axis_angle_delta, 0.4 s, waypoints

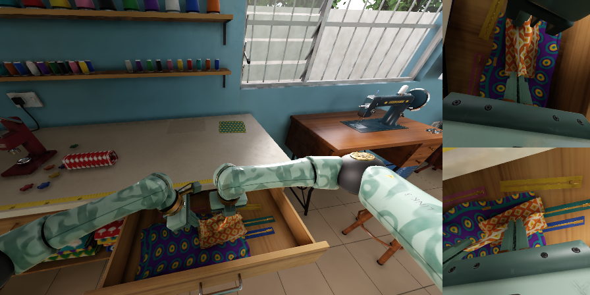R 514 -85 91, 18 0 -98, 0 -100 0, 2. L 495 23 91, 1 -43 -90, -100 -1 -1, 2. Base. Head -10 35. Camera 219 -15 587, 81 -14 -57, -17 -98 0

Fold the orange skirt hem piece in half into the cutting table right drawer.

right position: -1.5 0.0 -1.4; gripper: 0.2
left position: -1.8 0.0 -1.5; rotation: 0.30 0.89 -0.34 0.1; gripper: 0.0
base: 0.0 0.0 0.0
head: -0.1 0.0
